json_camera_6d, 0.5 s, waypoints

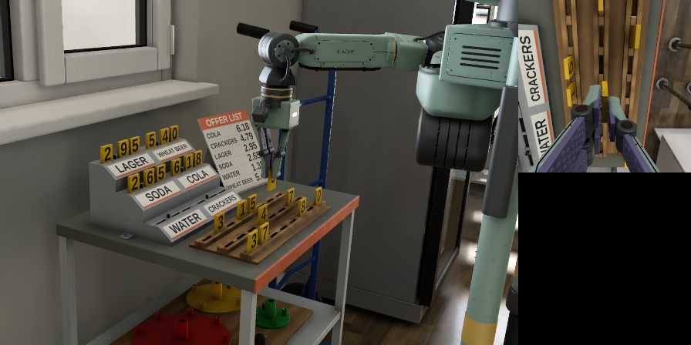R 27 -7 1279, -5 96 28, 89 17 -43, 5. Base. Camera 485, 5 -96 -28
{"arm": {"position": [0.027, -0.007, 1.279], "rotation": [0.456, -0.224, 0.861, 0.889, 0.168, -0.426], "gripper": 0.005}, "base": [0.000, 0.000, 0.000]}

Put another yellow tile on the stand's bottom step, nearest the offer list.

{"arm": {"position": [-0.053, -0.019, 1.376], "rotation": [0.456, -0.229, 0.860, 0.888, 0.174, -0.425], "gripper": 0.000}, "base": [0.000, 0.000, 0.000]}
